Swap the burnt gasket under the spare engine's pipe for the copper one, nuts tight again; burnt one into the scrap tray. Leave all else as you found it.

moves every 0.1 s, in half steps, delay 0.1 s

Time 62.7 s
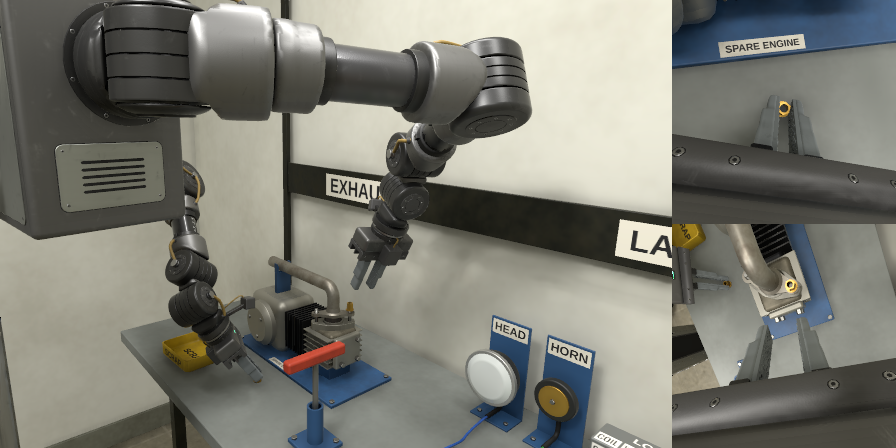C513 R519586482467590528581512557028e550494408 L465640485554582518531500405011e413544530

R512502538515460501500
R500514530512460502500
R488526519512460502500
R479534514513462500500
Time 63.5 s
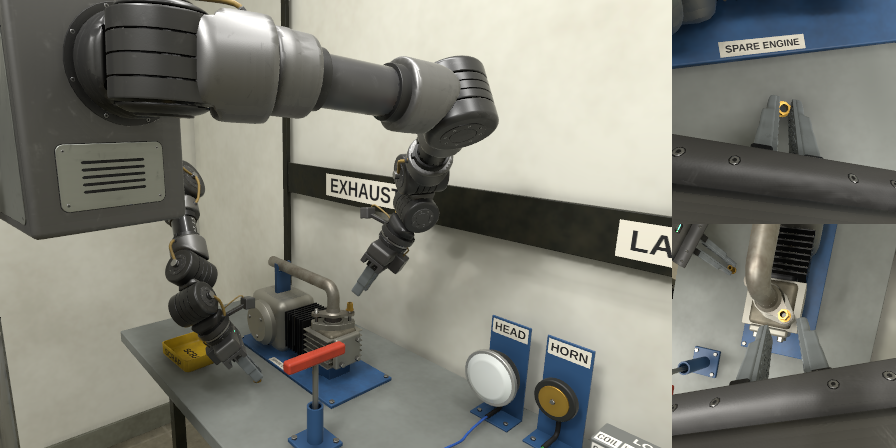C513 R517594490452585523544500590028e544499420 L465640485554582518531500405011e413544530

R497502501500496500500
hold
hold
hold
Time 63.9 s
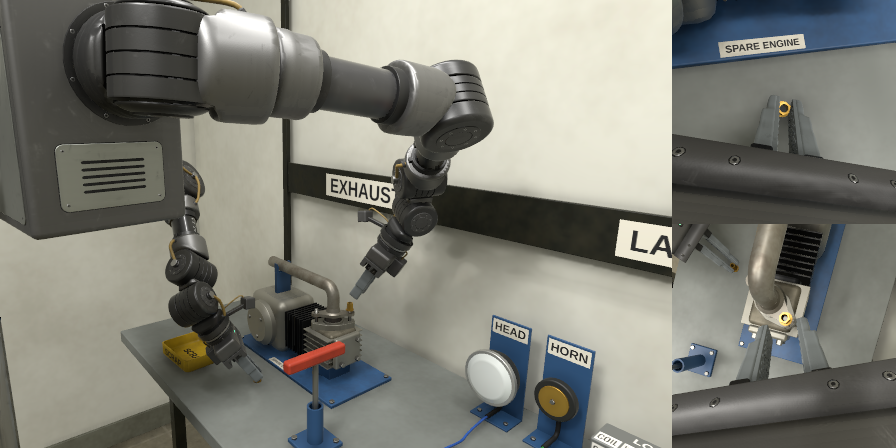C513 R516594490452585522542500591028e544499421 L465640485554582518531500405011e413544530

hold
L500500500500500500515
hold
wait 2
R498500499 L498500499
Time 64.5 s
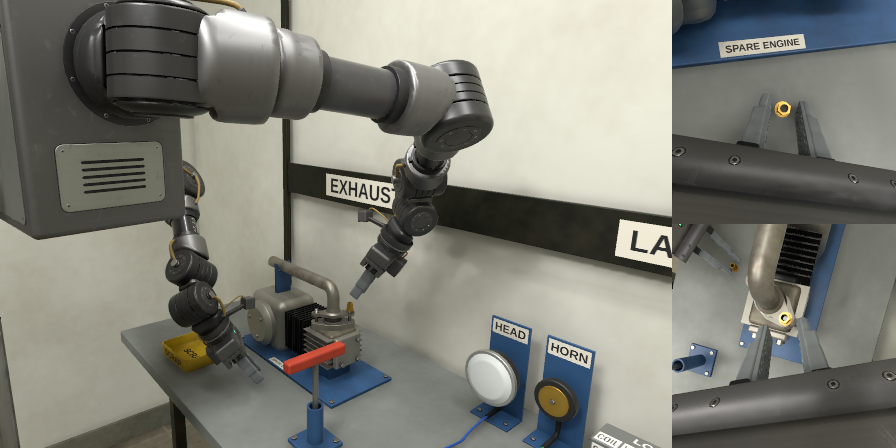C513 R516594490452585522542500591028e544499421 L465640485554582518531500405026e413544530

R497504501 L495494497
R495510502500498500500 L490486497e484504510
R491518504500496500500 L484474496e471504516
R486524506500496500500 L478468495e463506519
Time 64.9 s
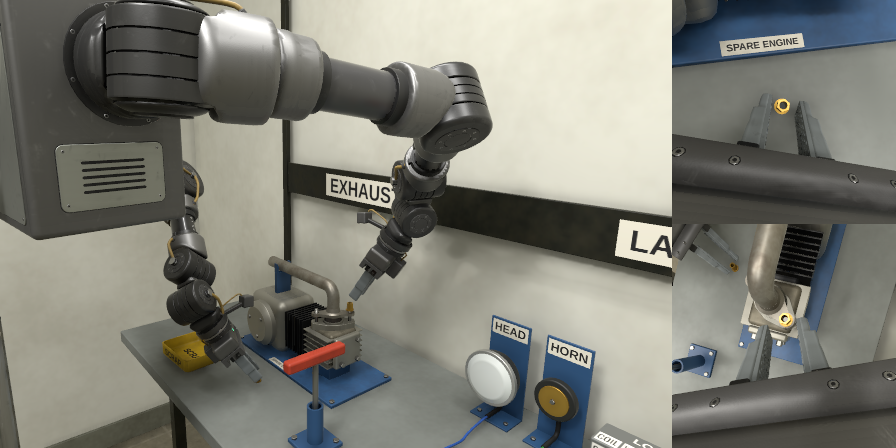C513 R516596491451585522541500591028e543501422 L463638484554582518531500405026e410545531

R482526509500496500500 L479468493e469504516
R482528509500494500500 L485478494e476504512
R487522507 L493488496e488502505
R494514503 Le496500503
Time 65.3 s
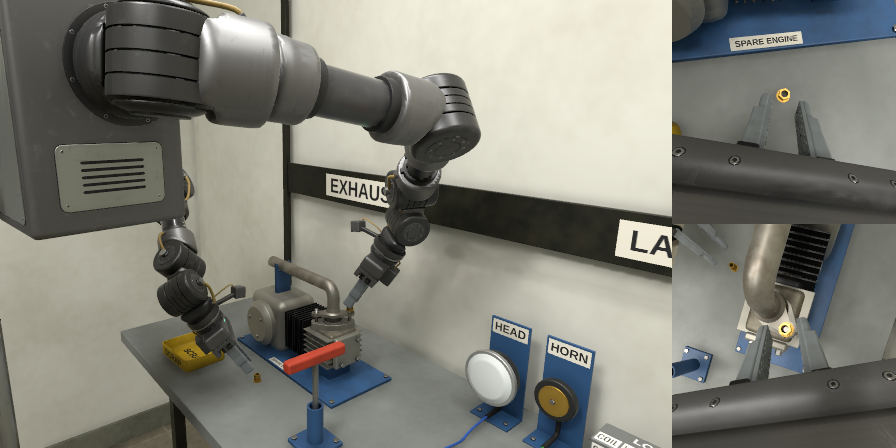C513 R512601492451585520538500593028e540504425 L460633483554582518531500405026e405545534

R497508501
hold
hold
hold
R500498500500500500472
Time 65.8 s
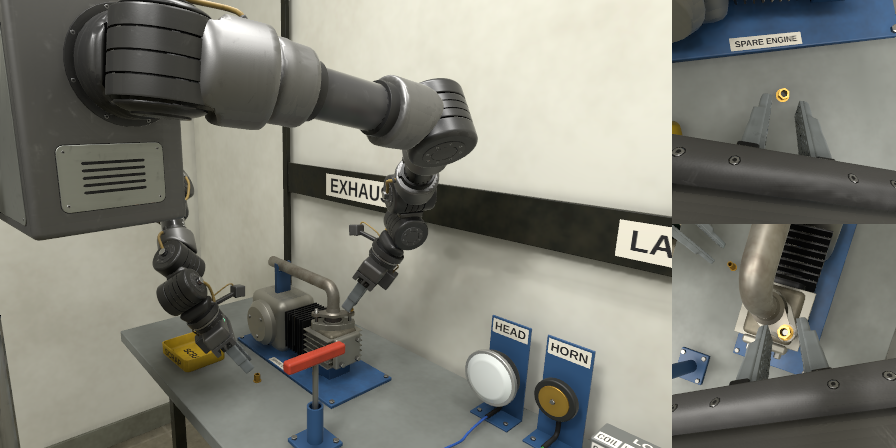C513 R512602492451585520538500593028e540505426 L460633483554582518531500405026e405545534

hold
R500500500
hold
hold
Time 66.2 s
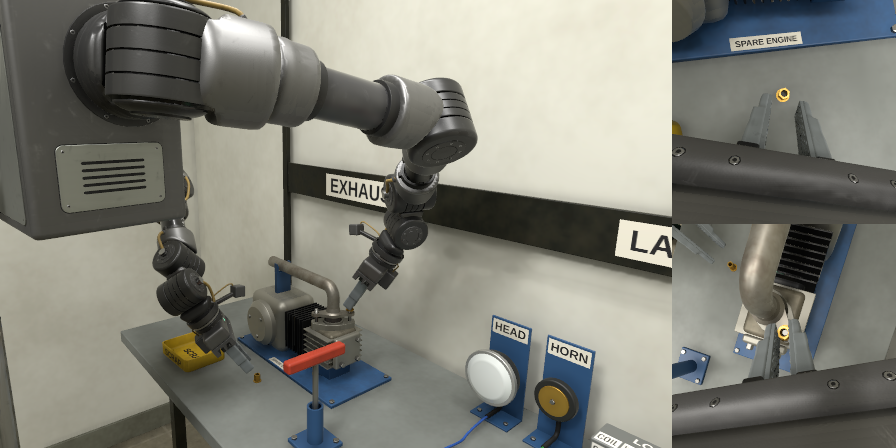C513 R512602492451585520538500593011e540505425 L460633483554582518531500405026e405545534

hold
R500498500 L498494499500504500503
R500492500 L497480496500508500500
R501482498 L497456492500516500512e487478525
R503474495 L495428488500528500500e472470537
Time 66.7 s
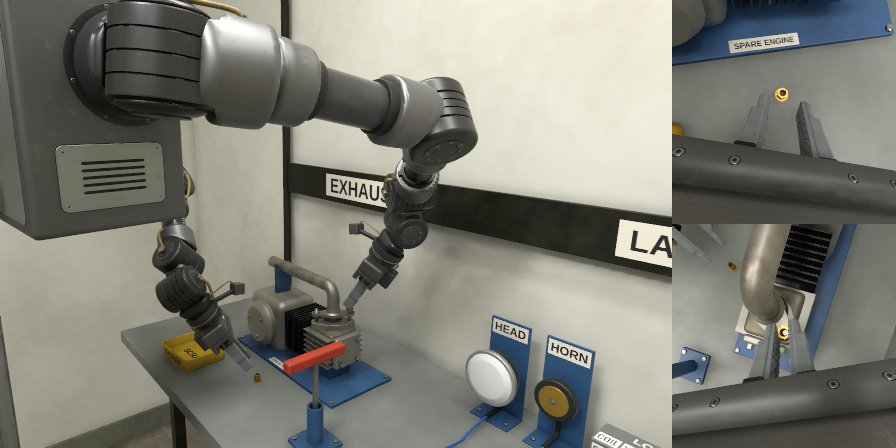C513 R512601492451585520538500593011e540504425 L460629483555582515526500403038e405543536

R511474479500506500500 L494408486500536500509e476452546
R521482455500514500500 L494398486500542500500e493432548
R537498429500520500500 L506398489500542500503e514414543
R547512414502526501500 L522402500500544500500e526396541
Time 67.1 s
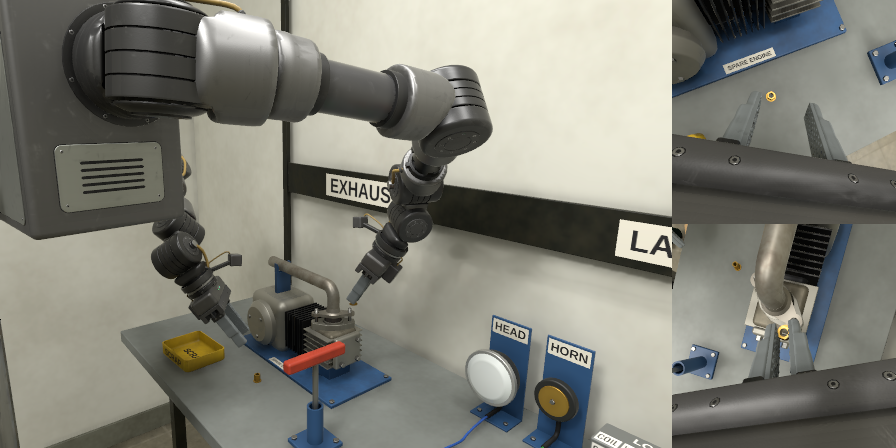C513 R516597485453585523545500589011e546501415 L459610480557582500500500400050e402531545

R545534418502528501500 L538410513500542500500
R535560433500530500500 L550414526499542502500
R523584456500528500500 L553414532499542502500
R517602473500530500500 L556416536500542500500
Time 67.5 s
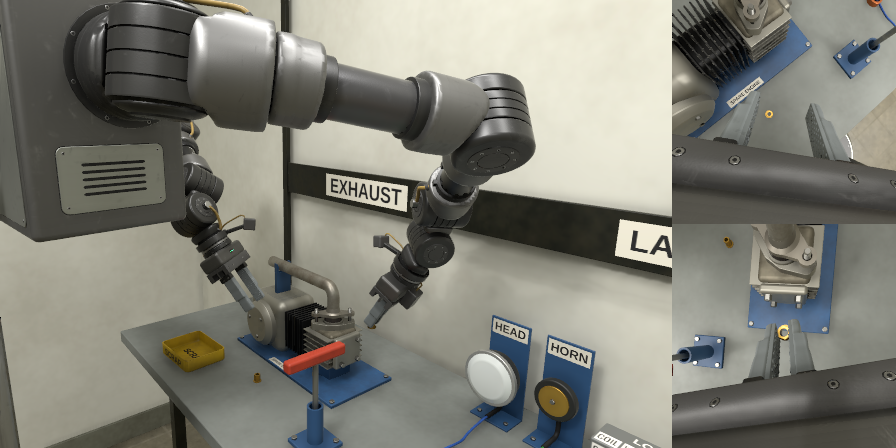C513 R523607472458585533561500579011e551508399 L468593484555582484472500404050e407509551

R515610481500528500500 L556418536500542500500e502396517
R514610482501528498500 L557424534500542500500
R512600481501524498500 L565438536500544500500
R507584486501518498500 L568468542499544502500
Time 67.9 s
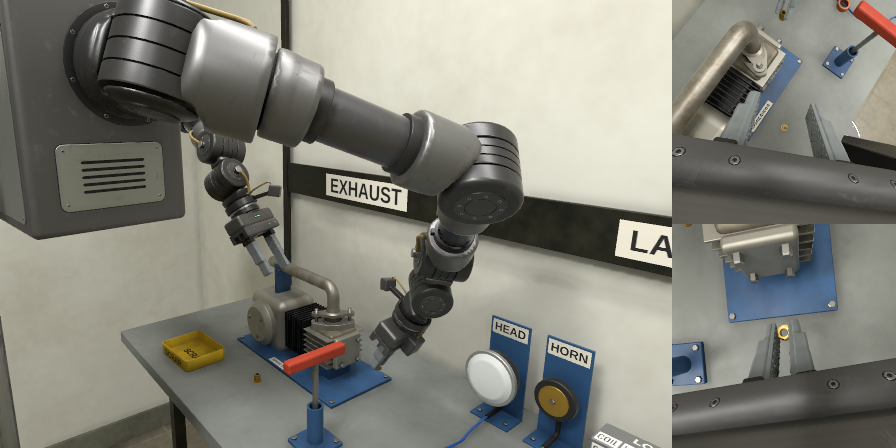C513 R526628468464585540574500567011e547523396 L479579491548582470446501416050e407492553

R505562494500512500500 L574494548499542502500
R502548501 L573514550500540500500
R502534501 L569532536498532499500
R502522501 L560550511500522500500
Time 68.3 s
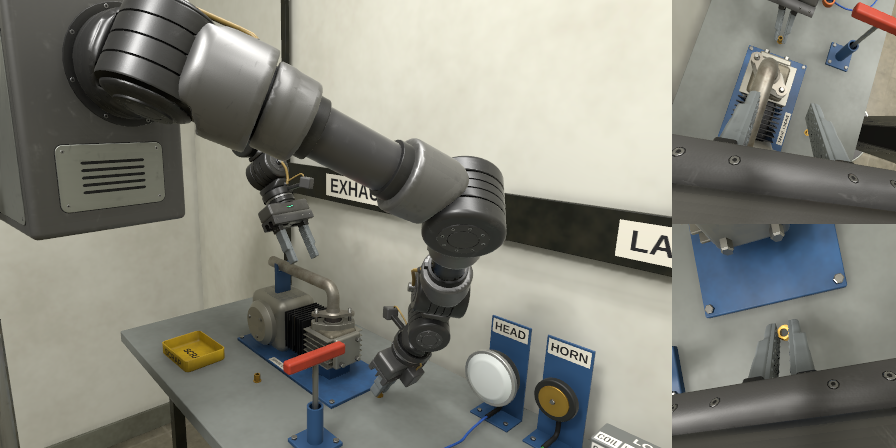C513 R527638468466585541578500563011e543531397 L493580500538582458426500433050e415491549

R499512497 L548560487500512500500
L535564471
R498502499 L524554472
L515538481
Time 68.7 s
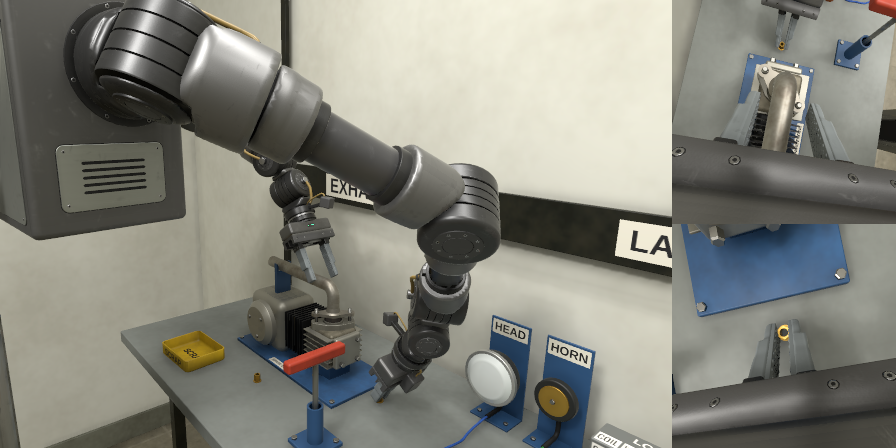C513 R527640467466584542578500563011e542532397 L501592496536582456422500437050e424500542

L509520491
hold
hold
hold
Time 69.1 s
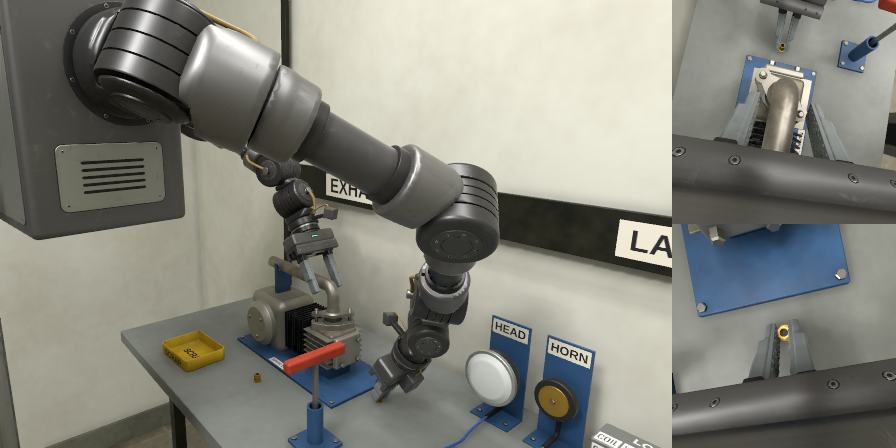C513 R527640467466585541578500563011e542532398 L502594495536582456423500437050e425503541

R500500500500500500515 L500498500500500500460
L500500500500500500460
L500500500500500500460
L500500500500500500466
hold
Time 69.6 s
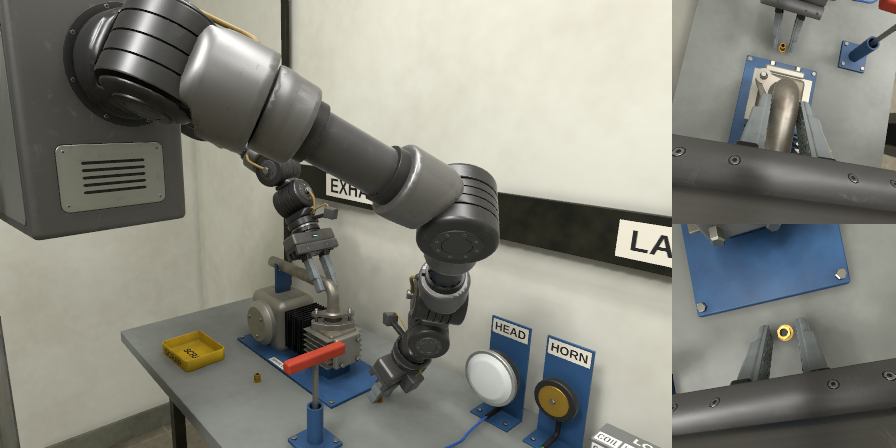C513 R527640467466585541578500563026e542532398 L502594495536582456423500437027e425502541

hold
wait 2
R503492495 L498496499
R507480490 L500494500
R512460486501504498500 L500492500
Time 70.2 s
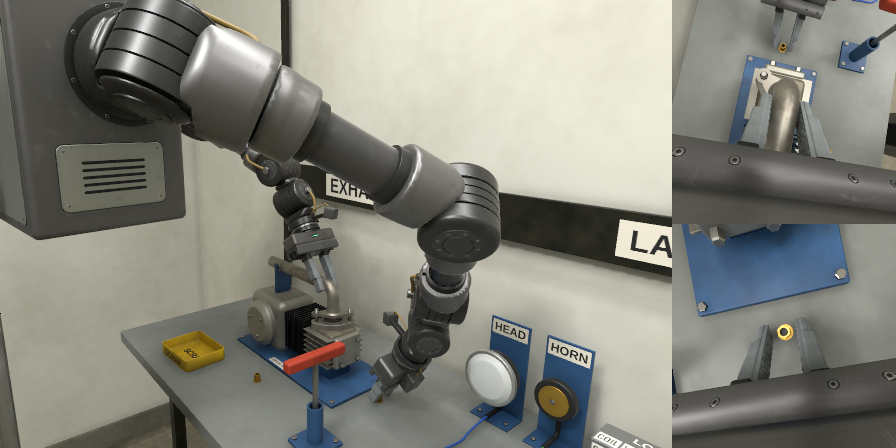C513 R527639467466585541578500563026e543531396 L502594495536582456423500437027e425502541

R512444486501510498505 L500488500
R506434492500520500500e528456460 L500480500
R501430503502530501509e524456458 L500472500
R494430511502538501500 L498464499
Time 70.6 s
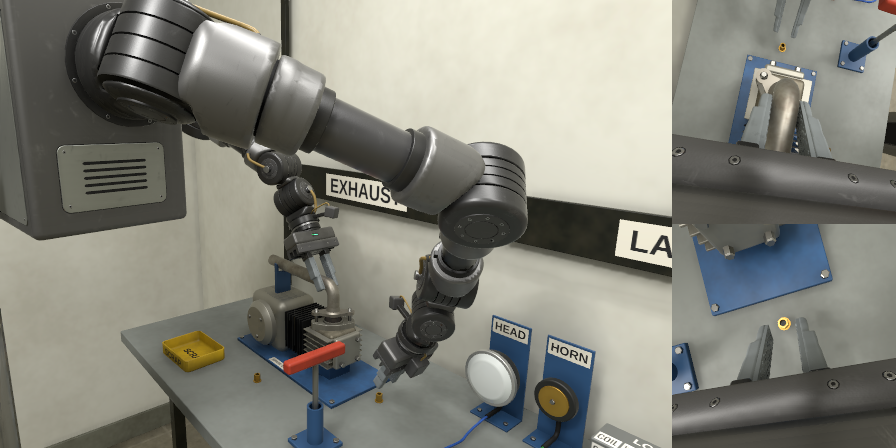C513 R529627465472585545585500553035e548523389 L502592495535583456422500437027e425501541

R493430514503542499504 L497460501
R493430517503542499500 L501450503e494462508
R493430514502542501504 L503448506e499458506
R494430515500542500500 L518456516
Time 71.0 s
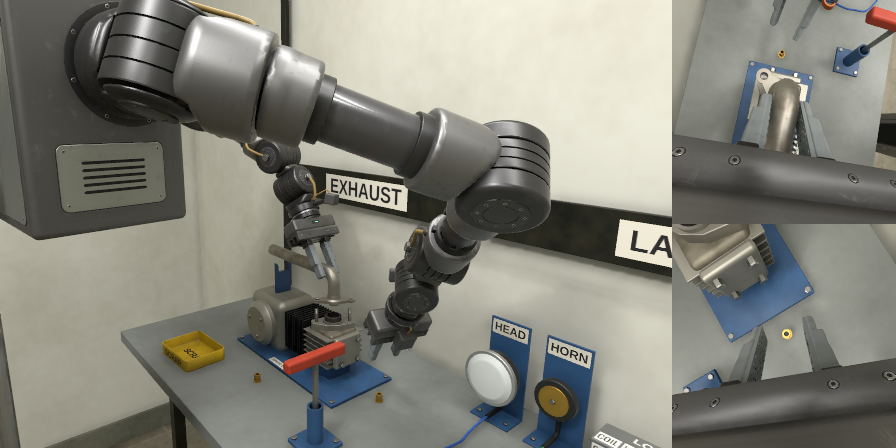C513 R528614468486584552596499527043e551518382 L503584496536582456423500437027e425495542

R494430515500542500504 L536464530
R495432513500542500500 L554474544
R495432513502542501504 L563480551
R493436514503542499500 L566486555
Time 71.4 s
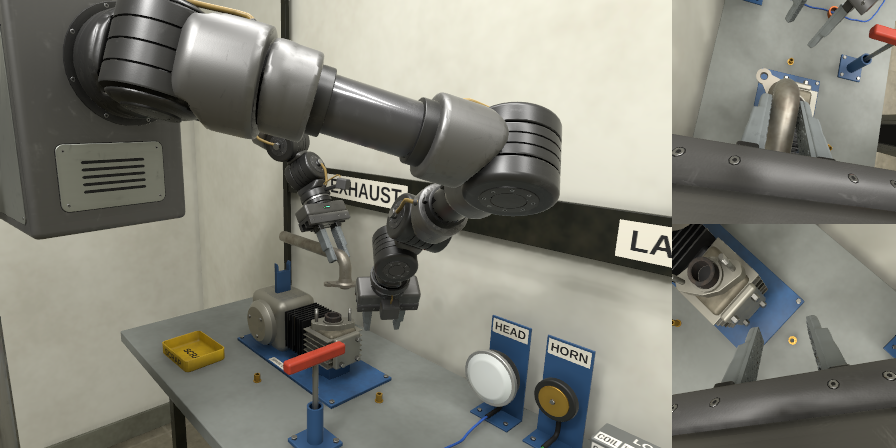C513 R527600471501584554600499499051e552513382 L512578503536582455422500437027e429492539

R486442518503542499500 L563488553
R473458522500544500500 L548490541
R459476526500544500500e488490596 L531492527
R448490529500542500500 L513496514
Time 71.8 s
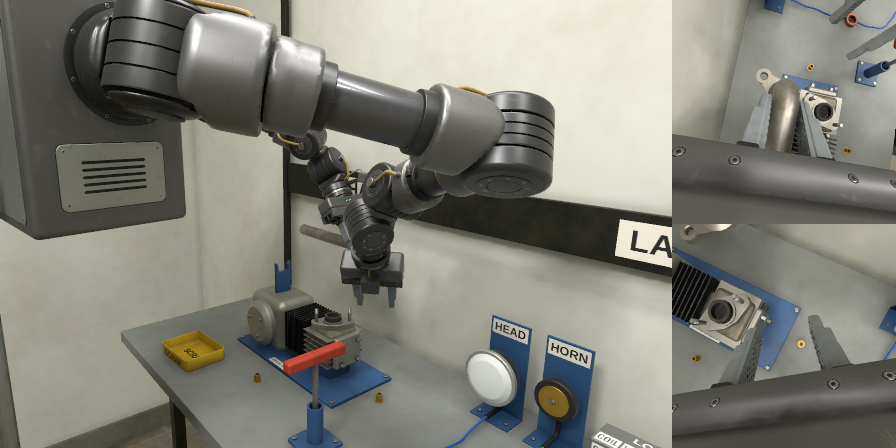C513 R523591474517583553596499471051e552510393 L522577511536582455422500437027e436493532

R441498530500542500500 L503498506
R441500530500542500500
R439500531501544498500e426488671
R440500532501544498500e403464682
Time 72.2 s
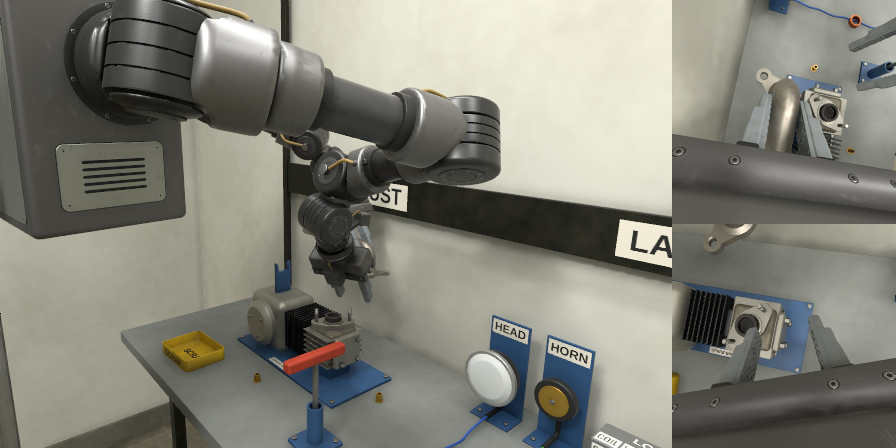C513 R512591480530583547584500446051e542510419 L522577512536582456422500437027e437493531

R440500532501544498500e386452675
R441500530499544497500e376452654
R443500527498546499500e371450631
R454504523498546499500e376456604
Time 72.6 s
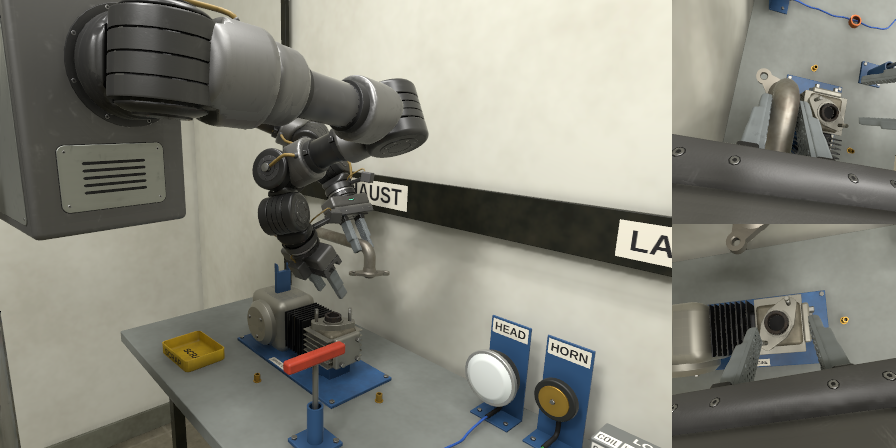C513 R501591486543582537565500424051e520501449 L522577512536582455422500437027e437493531

R467514519501544498500e391468579
R493528514501542498500e422488550
R512536511500538500500e449502528
R521534507500530500500e476512512
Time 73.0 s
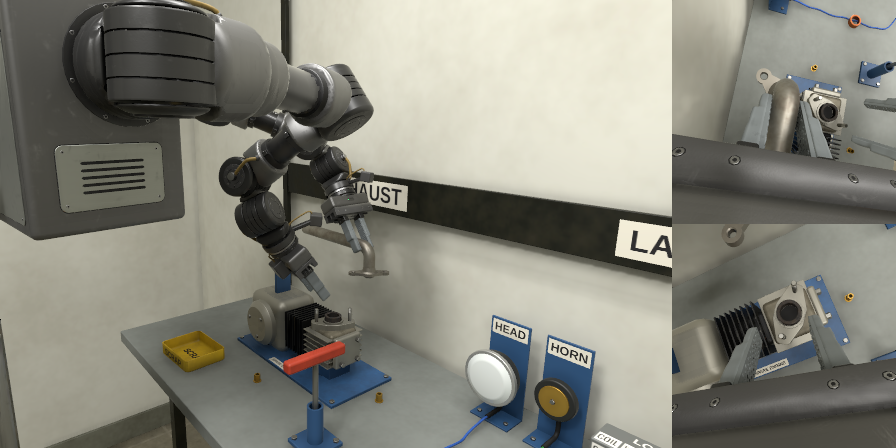C513 R498596490553582524542499409051e503498460 L522576512536582456423500437027e437493531

R517526502502520501500
R509514500502510501500
R504504497500504500500
hold
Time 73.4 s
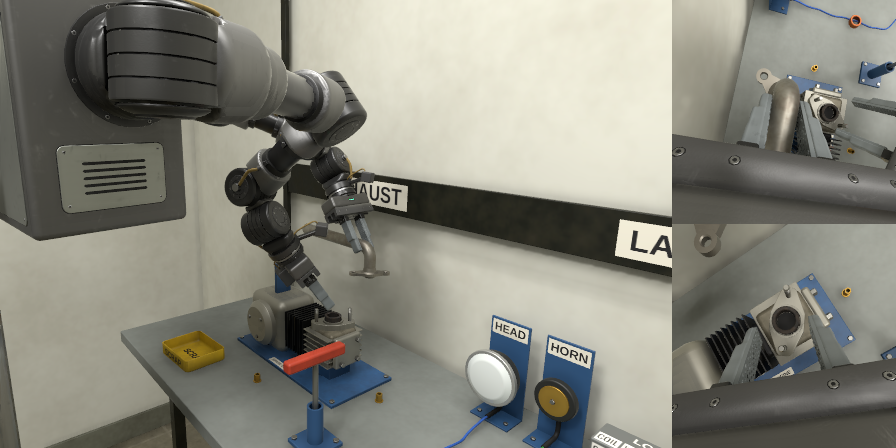C513 R500599490554582519533500406051e502500461 L522577512536582456423500437027e437493531

hold
hold
R502504501
R505510503
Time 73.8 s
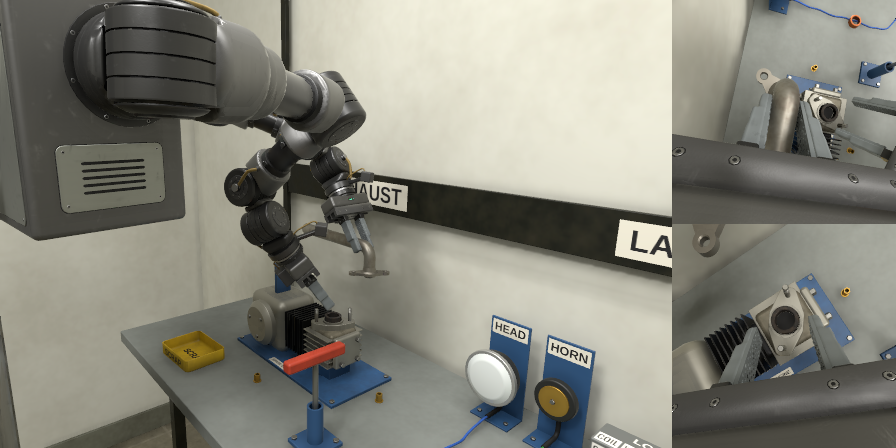C513 R500599490554582519533500406051e502500461 L522577512536582456423500437027e437493531

R512518504
R518526505
R520530506
R520530506
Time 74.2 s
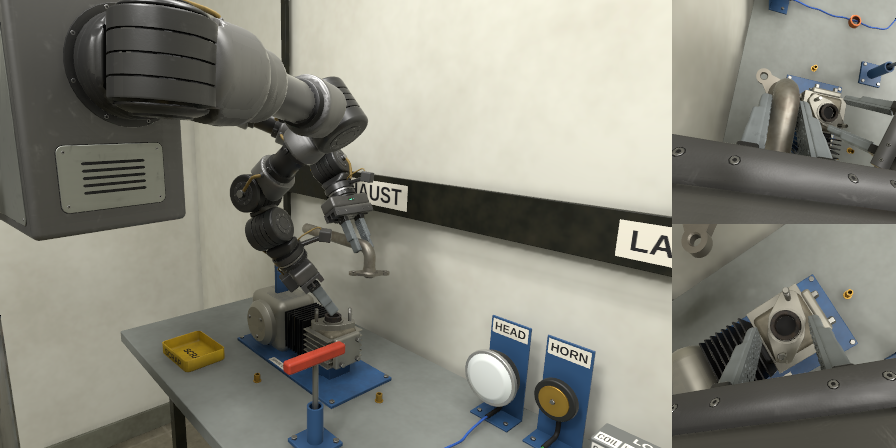C513 R503604491554582519533500406051e503503460 L522577512536582456423500437027e437493531

R515524506
R512514504
R504506502
hold
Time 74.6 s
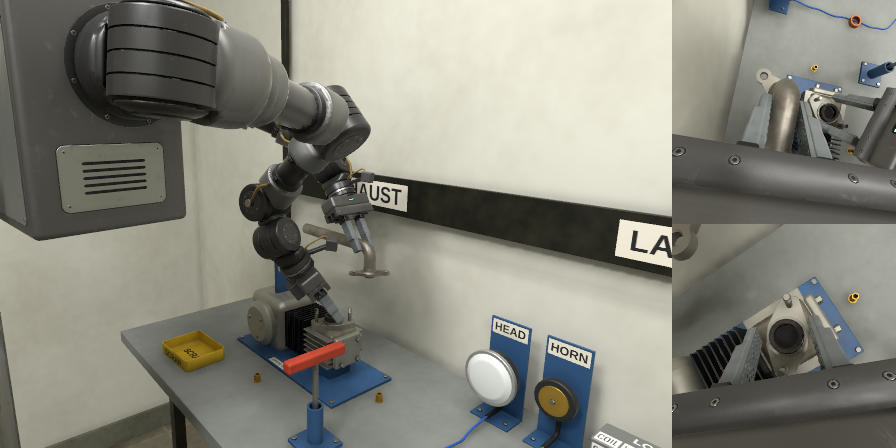C513 R506607492554582519533500406051e504506459 L522577512536582456423500437027e437493531

hold
R498500499500500500460
R498500499500500500460
R500500500500500500460
R500498500500500500461
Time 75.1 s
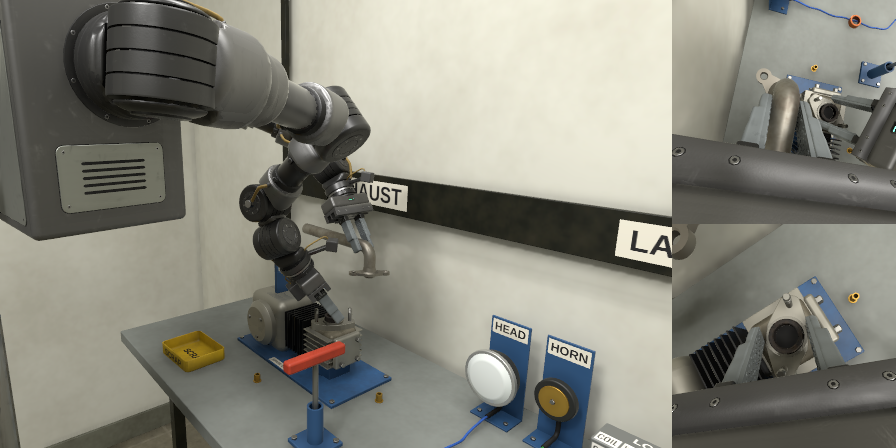C513 R505608492554582518533500406035e504506459 L522577512536582456423500437027e437493531

R500498500
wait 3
R500494500
R500488500
R498476499
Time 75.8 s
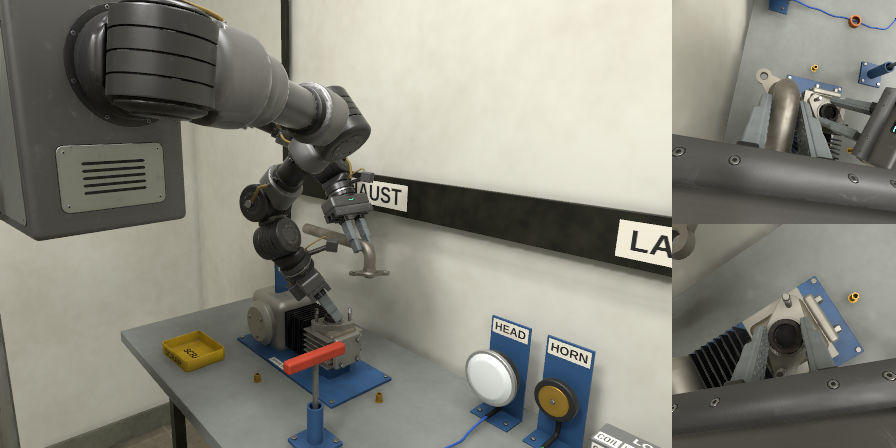C513 R505607492554582518533500406035e504506459 L522577512536582456423500437027e437493531

R496462500
R486454502501494498500
R473456504500488500500
R451468511500478500500
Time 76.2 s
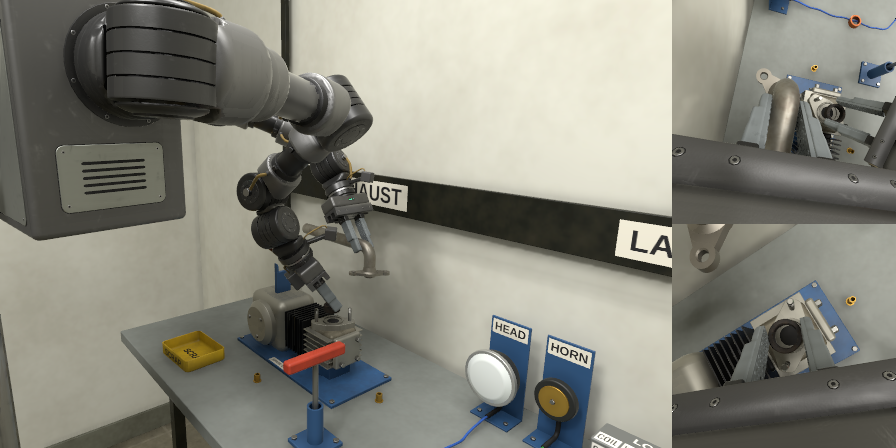C513 R503599493554582521536500407035e504500460 L522577512536582456423500437027e437493531

R433484517500468500500
R418496523500462500500e458492521
R411498523500458500500
R409500522500458500500
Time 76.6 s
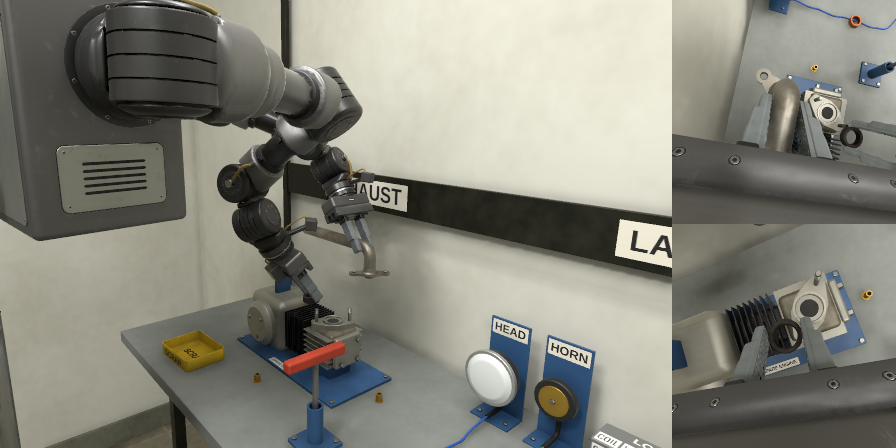C513 R489598497547582533557500418035e498498463 L522577512536582456422500437027e437494531

R409500522500456500500e474520507
R410502521500458500500e481522506
R410502521500458500500e487530502
R410510521502456501500e493540496
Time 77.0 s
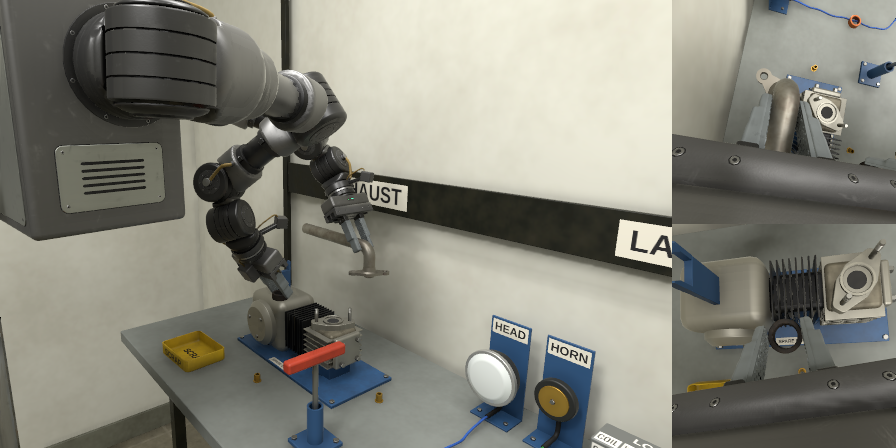C513 R472598501536582544578500437035e493501465 L522577512536582456423500437027e437493531

R413518520500456500500e504558488
R416528519500458500500e506566485
R416534517500458500500e507570481
R418536518502458501500e507566479
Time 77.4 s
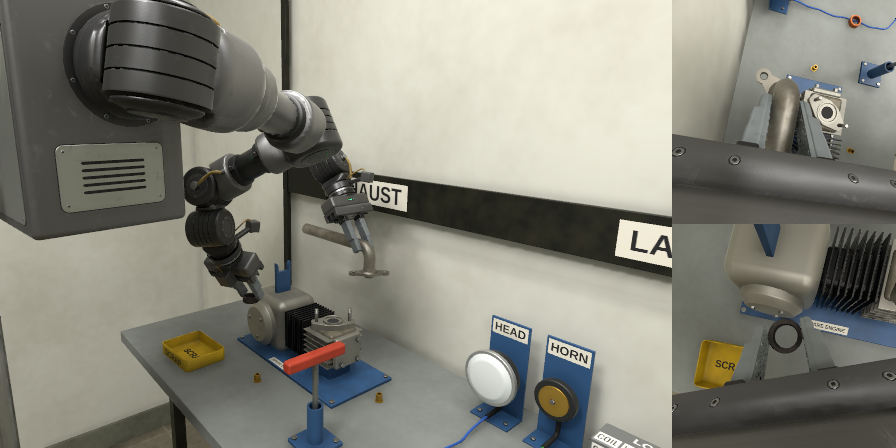C513 R455602504523582553592499462035e493513462 L522577512536582456423500437027e437493531

R418536518502456501500e508562477
R416538517502456501500e504554479
R416538515499456502500e499550481
R417538515499458502500e492544485
